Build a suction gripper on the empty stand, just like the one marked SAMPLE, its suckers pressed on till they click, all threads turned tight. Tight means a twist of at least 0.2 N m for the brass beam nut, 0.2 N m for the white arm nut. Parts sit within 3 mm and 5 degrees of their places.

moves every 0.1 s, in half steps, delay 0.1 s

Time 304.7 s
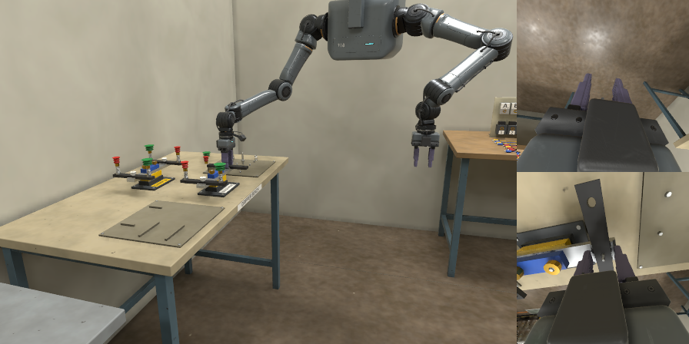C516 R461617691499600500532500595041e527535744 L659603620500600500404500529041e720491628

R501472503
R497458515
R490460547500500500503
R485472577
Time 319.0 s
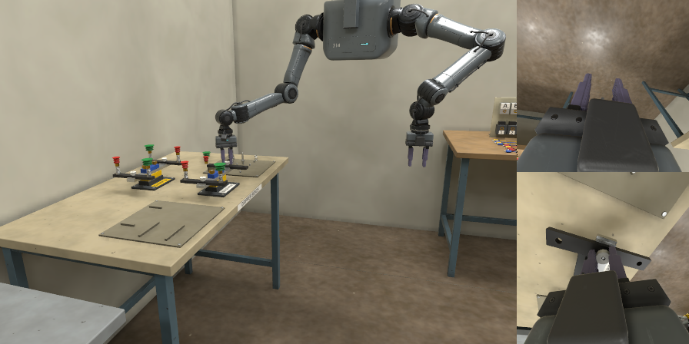C516 R461615692501600500599499516024e534539740 L655603622500600500404500529041e716491631

hold
hold
hold
R499500502500498500500
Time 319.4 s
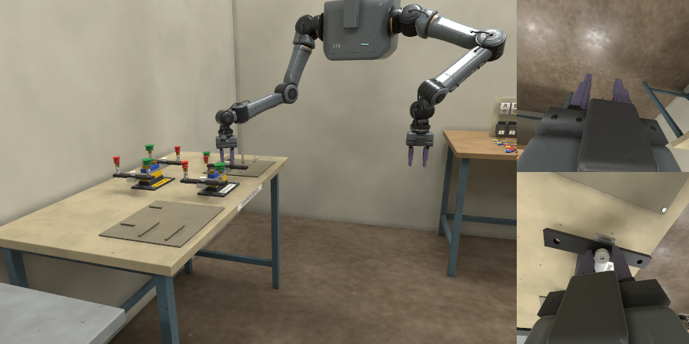C516 R461615691501600500599499515035e534539740 L655603622500600500404500529041e716491631

R500500500500484500500
R500500500500466500500
R499500502498436499500
R499500502498410499500
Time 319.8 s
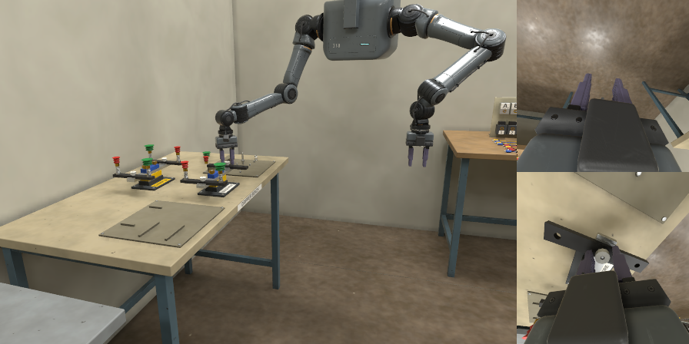C516 R461615691501600500591499542035e533539741 L655603622500600500404500529041e716491631

R500500500498398499500
R500500500498396499500
R500500500497398501500
R500500500497398501500
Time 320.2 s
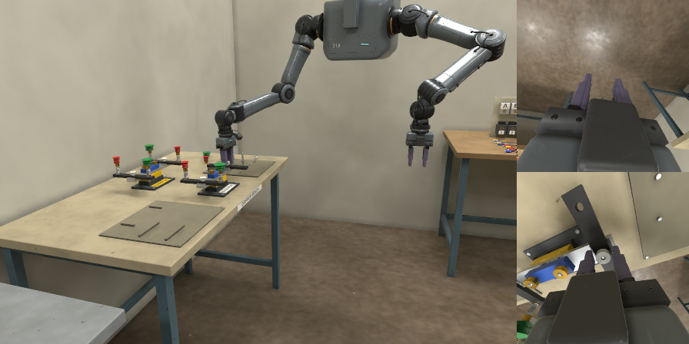C516 R461615691500600500534500594035e530538744 L655603622500600500404500529041e716491631

R500500500498398499500e463484512
R498498499500396500500
R497498501500396500500
R500500500499398497500
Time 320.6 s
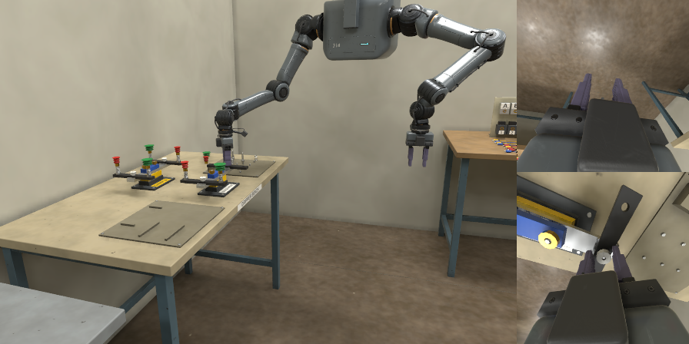C516 R461615691500600500457500590035e522535747 L655603622500600500404500529041e716491631

R500500500499398497500
R498498499498398499500
R500500500498398499500
R500500500498398499500
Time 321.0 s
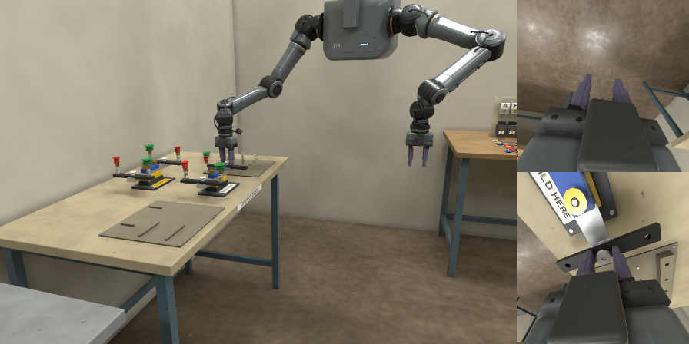C516 R461615691500600500406500533035e514529748 L655603622500600500404500529041e716491631

R500500500498398499500
R500500500500396500500
R498500499500396500500
R500500500498398499500
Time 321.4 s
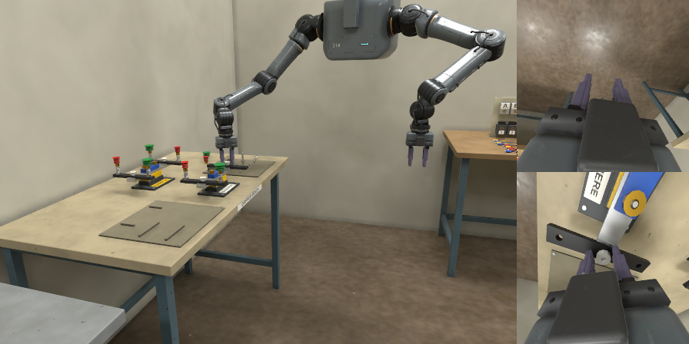C516 R461615691500600500410500456035e507524748 L655603622500600500404500529041e716491631

R500498500498398499500
R499500502500398500500
R498500499500396500500
R500498500500396500500
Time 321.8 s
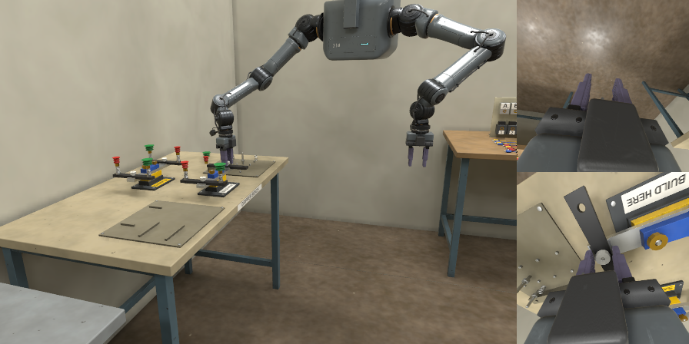C516 R461615691500600500468500405035e502519748 L655603622500600500404500529041e716491631

R500498500498396499500
R498500499498396499500
R500500500500398500500
R500500500500398500500
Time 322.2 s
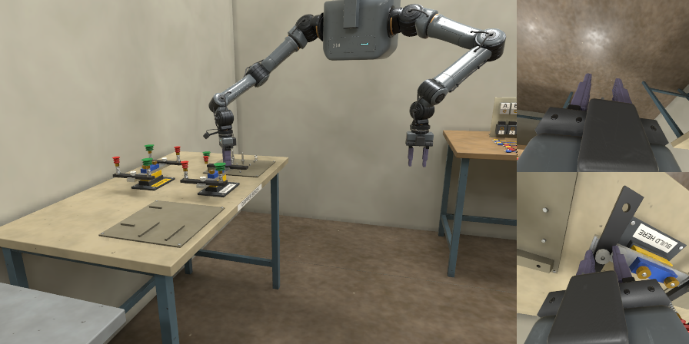C516 R461615692500600500554500416035e499515747 L655603622500600500404500529041e716491631

R500500500498396499500e492488497
R500500500498400499500
R500500500500422500500
R498498499500450500500
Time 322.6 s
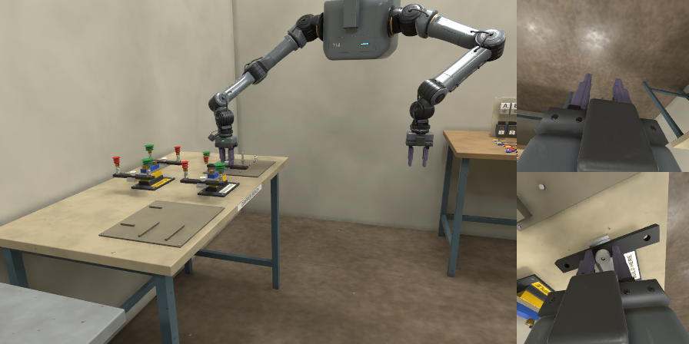C516 R461615692501600500593499462035e497512747 L655603622500600500404500529041e716490631

R500500500500476500500
R500500500500492500500
hold
hold
